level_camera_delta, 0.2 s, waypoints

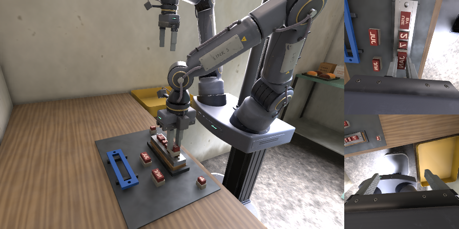R -15 92 864, 0 100 0, -41 0 91, 110. L 32 351 511, 0 100 0, 86 0 50, 19. Camera 1295, 3 43 90, 100 -7 0

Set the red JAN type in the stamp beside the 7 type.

R500500500 L500506500500500500481
